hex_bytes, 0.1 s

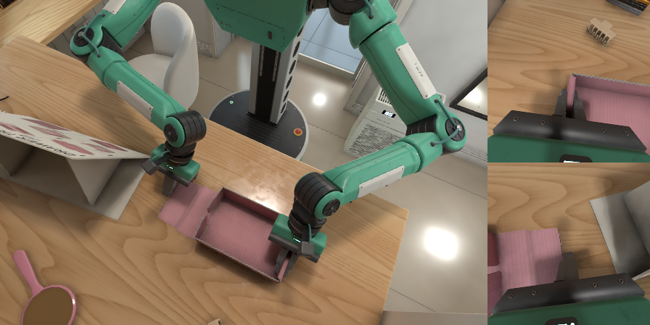R -190 691 270, -34 87 -36, -87 -15 47, 0. L 99 680 77, -26 78 -57, -89 3 45, 9. Base. Camera 707, 1 89 46, 100 -2 0

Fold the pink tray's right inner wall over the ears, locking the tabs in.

8027F27FF800800800FFF800800800800800800EF48017FF7FD
